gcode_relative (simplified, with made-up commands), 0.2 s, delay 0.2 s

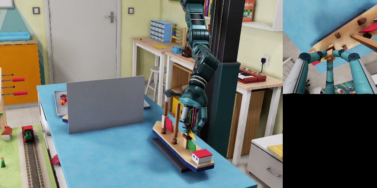R 295 613 144, 8 7 -99, -78 -62 -10, 19, tips 0 -18 152, 16 9 152, -15 9 152. Base. Camera 690 1544 624, -21 -92 -34, -98 21 3

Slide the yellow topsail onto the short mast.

G91 G1 X0.0 Y0.8 Z-0.2 A0.0 B0.0 C-0.3 S4.6
